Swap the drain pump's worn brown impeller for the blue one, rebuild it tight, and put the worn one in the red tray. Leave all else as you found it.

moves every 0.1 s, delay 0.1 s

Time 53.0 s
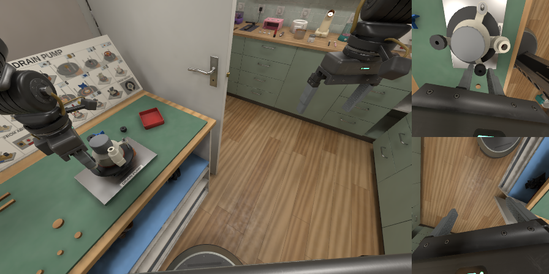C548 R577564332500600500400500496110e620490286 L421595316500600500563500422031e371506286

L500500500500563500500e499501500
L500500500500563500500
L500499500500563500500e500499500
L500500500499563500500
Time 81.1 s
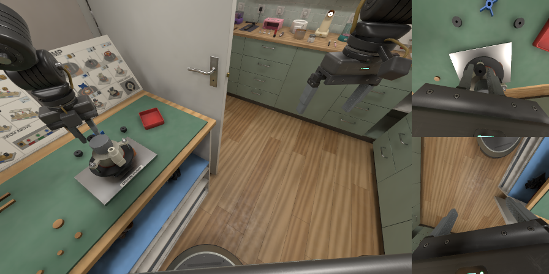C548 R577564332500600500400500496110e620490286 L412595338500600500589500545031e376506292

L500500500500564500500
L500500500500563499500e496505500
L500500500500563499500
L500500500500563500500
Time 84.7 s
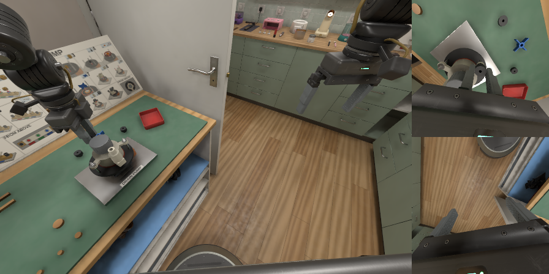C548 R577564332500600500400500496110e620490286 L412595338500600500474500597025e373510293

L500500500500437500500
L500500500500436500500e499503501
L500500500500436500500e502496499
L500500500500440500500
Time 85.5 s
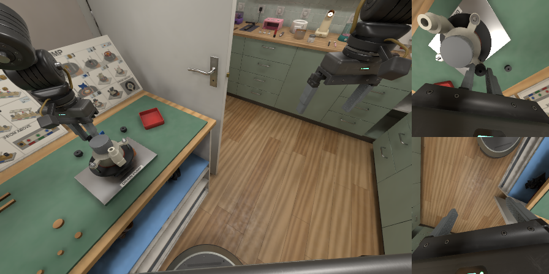C548 R577564332500600500400500496110e620490286 L412595338500600500400500496025e373510293

hold
L500500500500502500510
L500500500500508500506
L500500500500528500500
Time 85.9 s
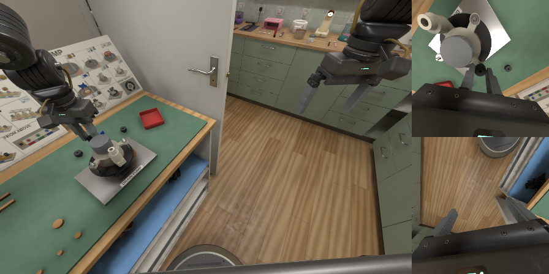C548 R577564332500600500400500496110e620490286 L412595338500600500400500497028e373510293

L500500500500549500500
L500500500500561500500e503494499
L500500499500563500500
L500500499500564500500
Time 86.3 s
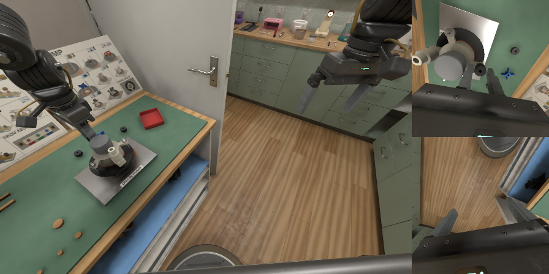C548 R577564332500600500400500496110e620490286 L412595338500600500421500561031e374509292

L500500500500564500500e503494498
L500500500500564500500
L500500500500563500500
L500500500500563500500
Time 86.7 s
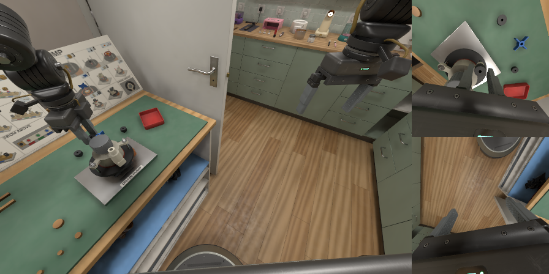C548 R577564332500600500400500496110e620490286 L412595338500600500499500600031e375507292

L500500500500563500500e499502500
L500500500500563500500
L500500500500563500500
L500500500500563500500
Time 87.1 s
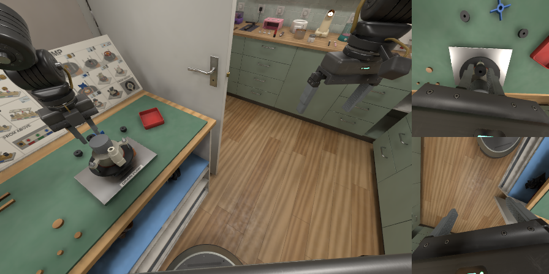C548 R577564332500600500400500496110e620490286 L412595338500600499577500563031e375507292

L500500499500563500500
L500500499500564500500e498502500
L500500500500564500500
L500500500500563499500
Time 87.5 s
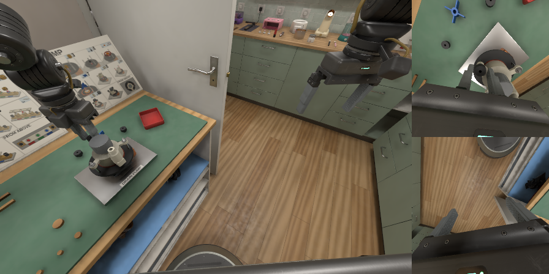C548 R577564332500600500400500496110e620490286 L412595338500600500598500479031e375507292

L500500500500563499500
L500500500500563500500
L500500500500564500500e499501501
L500500500500563500500
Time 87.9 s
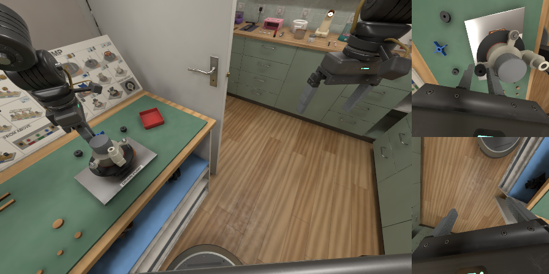C548 R577564332500600500400500496110e620490286 L412595338500600500544500410031e375506292

L500500500500563500500
L500500500500563500500e503494498
L500499500500560500500
L500499499500538500500
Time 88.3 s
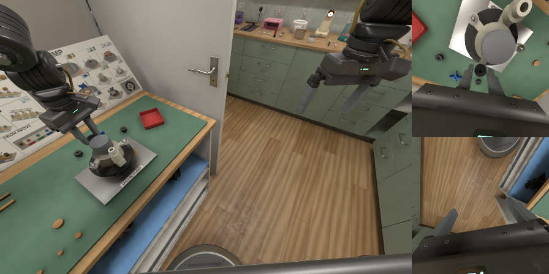C548 R577564332500600500400500496110e620490286 L412595338500600500458500409031e376506292

L500500500500515500500
hold
hold
L500500500500500500500
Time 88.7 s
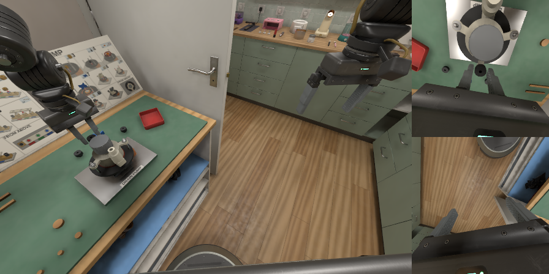C548 R577564332500600500400500496110e620490286 L412595338500600500438500422031e376505292

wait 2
L500499499500498500488
L500500499500492500500
L500500500500472500500
L500500500500451500500e498503501
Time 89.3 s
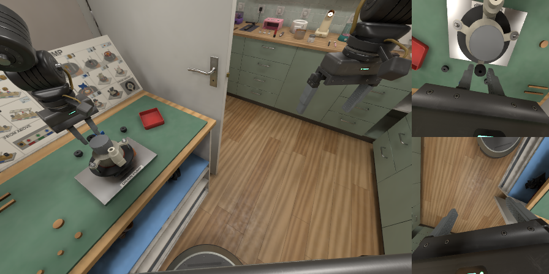C548 R577564332500600500400500496110e620490286 L412595338500600500441500419030e376505292

L500500500500439500500
L500500500500437500500
L500500500500437500500e498505501
L500500500500437500500
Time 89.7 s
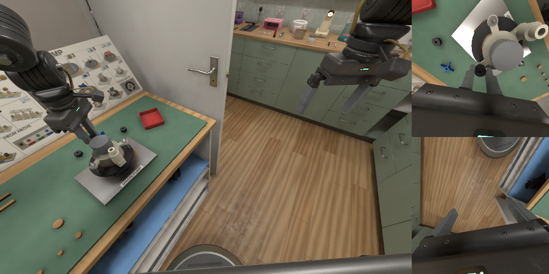C548 R577564332500600500400500496110e620490286 L413595338500600500515500401025e375508292

L500500500500437500500
L500500500500437500500e498504501
L500500499500437500500
L500500499500437500500
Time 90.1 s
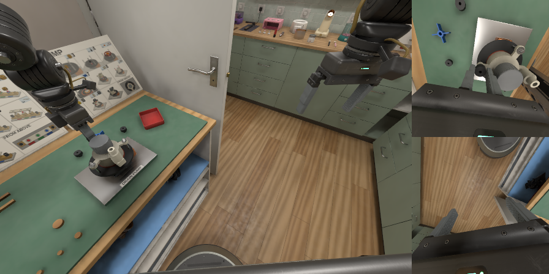C548 R577564332500600500400500496110e620490286 L413595338500600500587500450025e374509293

L500499499500437500500e498504501
L500499499500436500500
L500499499500437500500e500501501
L500499499500436500500e503495499
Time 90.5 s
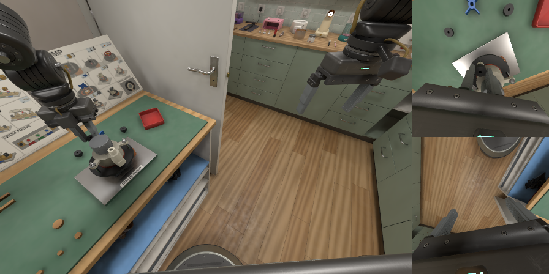C548 R577564332500600500400500496110e620490286 L413595338500600500593500536025e373511293

L500499499500436500500
L500499500500436500500e501499500
L501499500500437500500
L501499500500437500500
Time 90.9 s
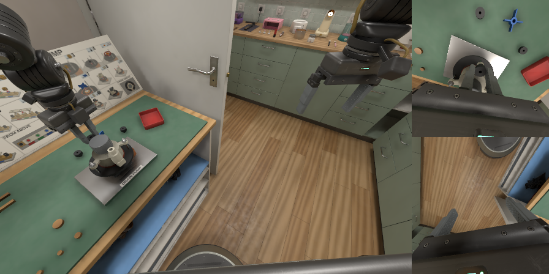C548 R577564332500600500400500496110e620490286 L412595338500600500529500596025e373511293

L501499500500437500500e501498500
L500499500500437499500e503493498
L500499500500437500500
L500499500500436500500
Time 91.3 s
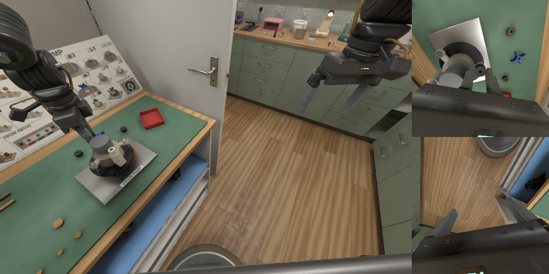C548 R577564332500600500400500496110e620490286 L412595338500600500444500583025e373510293

L500499500500436500500e498504501
L500499500500441500500
L500499500500462500500
hold
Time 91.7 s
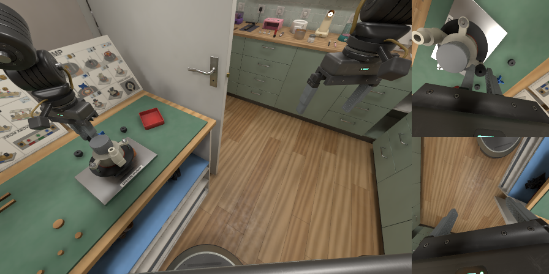C548 R577564332500600500400500496110e620490286 L412595338500600500400500509025e373512293

hold
hold
L500500500500502500510
L500500500500507500507
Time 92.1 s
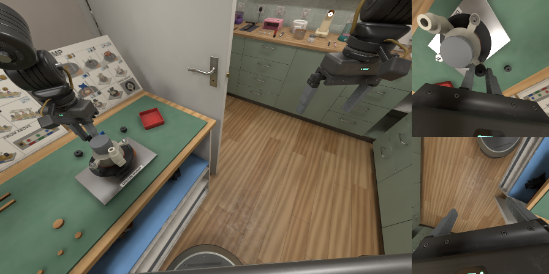C548 R577564332500600500400500496110e620490286 L412595338500600499400500496024e373512294

L500500500500528500500e501496498
L500500500500549500500
L500499500500561500500
L500499500500563500500e502495498
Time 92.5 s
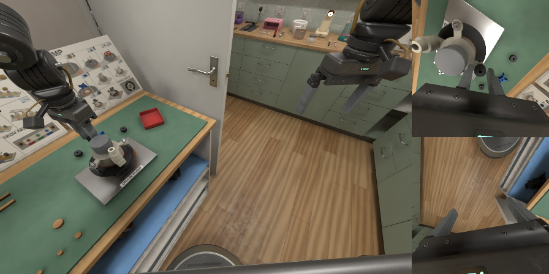C548 R577564332500600500400500496110e620490286 L412595338500600500409500542031e373511293

L500500500500563499500
L500500500500564500500e503494498
L500500500500563500500
L500500499500564500500e503493498
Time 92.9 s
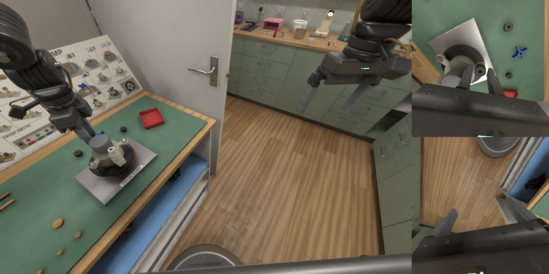C548 R577564332500600500400500496110e620490286 L412594338500600500476500597031e374509293

L500500499500563500500
L500500500500563500500
L500500500500563500500e503494499
L500500500500563500500
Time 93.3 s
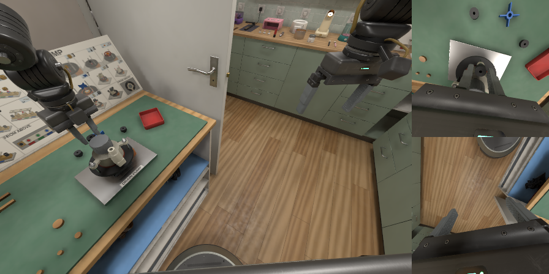C548 R577564332500600500400500496110e620490286 L412595338500600500562500579031e375507292

L501500500500563500500e499500499
L500500500500563499500
L499500500500563499500
L500500500500563500500
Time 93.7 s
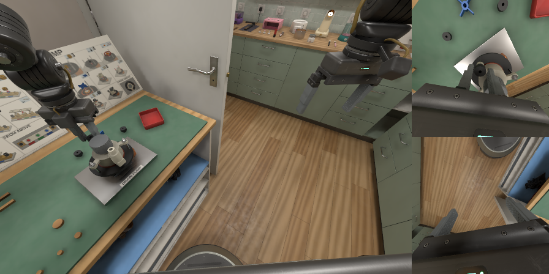C548 R577564332500600500400500496110e620490286 L412595338500600500600500502031e375507292

L500500499500564500500
L501500500500564500500e499502501
L500500500500564500500
L500500500500563500500
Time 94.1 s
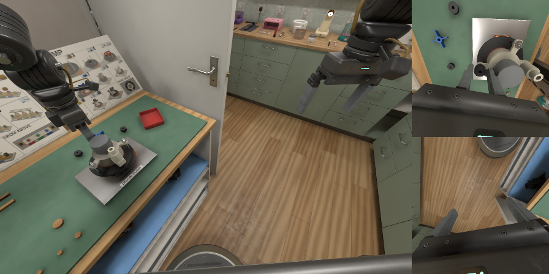C548 R577564332500600500400500496110e620490286 L413595338500600500563500423031e375506292

L500500500500564500500
L500500500500563500500
L500500500500563500500e497504500
L500499500500559499500
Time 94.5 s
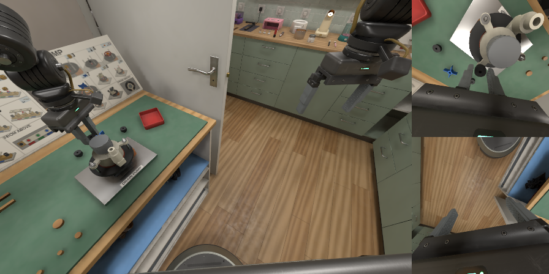C548 R577564332500600500400500496110e620490286 L412595338500600500479500402031e376506292

L499500500500538500500
L500500500500515500500
hold
hold
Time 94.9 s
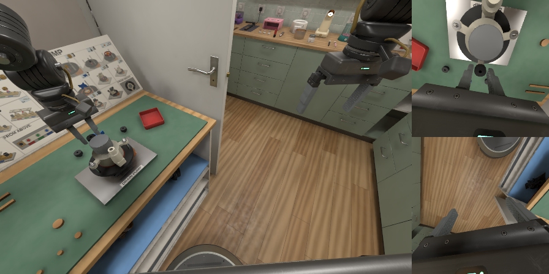C548 R577564332500600500400500496110e620490286 L413595338500600500438500422031e375507292

L500500500500500500500
hold
hold
L500500499500498500488
L500500500500492500500
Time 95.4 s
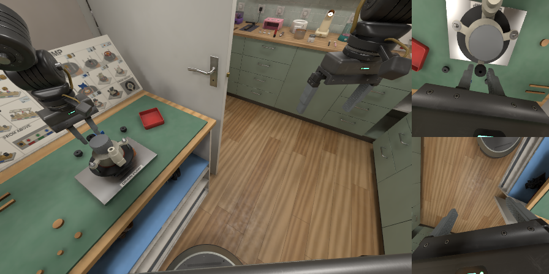C548 R577564332500600500400500496110e620490286 L413595338500600500438500421031e375507292

L500499500500472500500
L500499500500451500500
L500499500500439500500e498503501
L500499500500436500500
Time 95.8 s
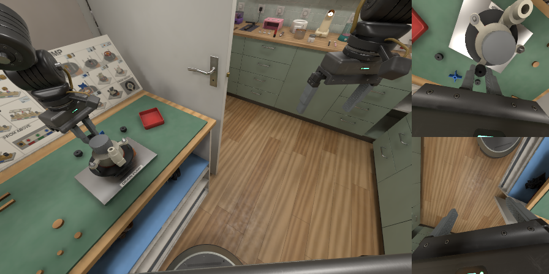C548 R577564332500600500400500496110e620490286 L413595338500600500481500402024e374508292

L500499500500436500495
L500499500500437500500e498504501
L500499500500437500500
L500499500500437500500
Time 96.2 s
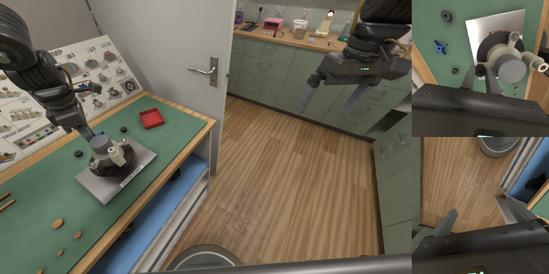C548 R577564332500600500400500496110e620490286 L413595338500600500565500424023e373510293

L500499500500436500500e499503501
L500500499500437500500e503494498
L500499499500437500500
L500499499500436500500e501499500
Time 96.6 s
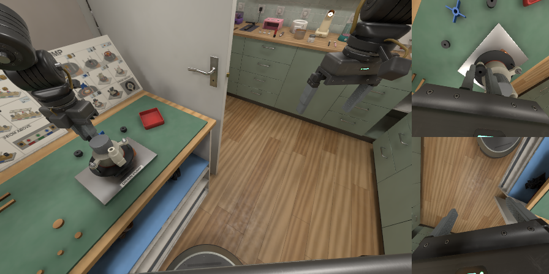C548 R577564332500600500400500496110e620490286 L413595338500600500600500503023e373511293

L500499499500436500500
L500499499500437500500
L500500500500437500500e501499500
L500500500500436500500e504493499
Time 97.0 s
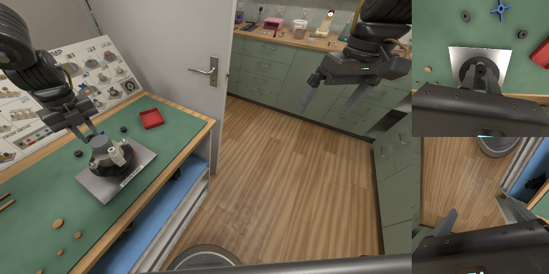C548 R577564332500600500400500496110e620490286 L412595338500600500560500580023e373512293

L500500500500437500500
L500500500500437500500e499501500
L500499500500436500500
L500499500500436500500
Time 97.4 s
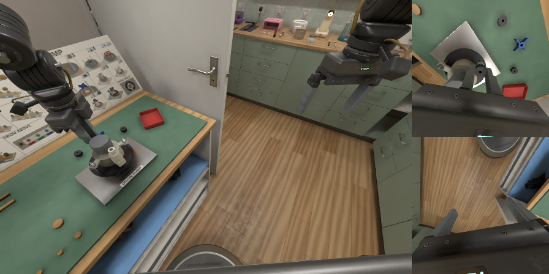C548 R577564332500600500400500496110e620490286 L412595338500600500474500597023e373511293

L500500500500436500500e502496499
L500500500500437500500
L500500500500437500500e501498499
L500500500500440500500
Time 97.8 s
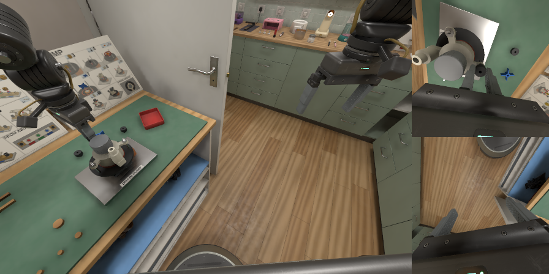C548 R577564332500600500400500496110e620490286 L412595338500600500408500540023e373510293

L500500500500461500500
hold
hold
L500500500500500500500
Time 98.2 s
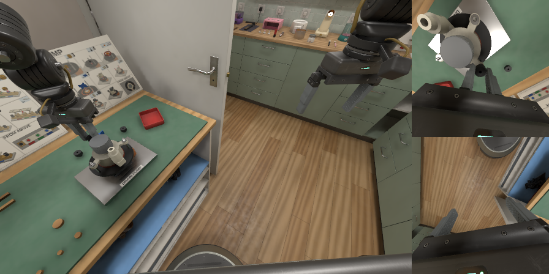C548 R577564332500600500400500496110e620490286 L412594338500600500400500496023e373511293

hold
L500500500500501500510
L500500500500503500508
L500500500500517500500
L500500500500539500500e502495499
L500499500500556500500
